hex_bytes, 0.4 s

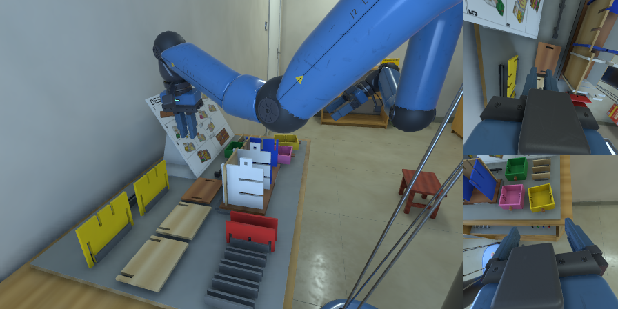R 384 288 990, -76 64 10, 13 -1 99, 94. L -129 242 686, 6 98 18, 96 0 -29, 18. Base. Camera 1267, -1 42 91, 100 4 0

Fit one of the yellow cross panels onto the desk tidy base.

80080080080080080000052C4B17E07FF7DE83BCEA800800800
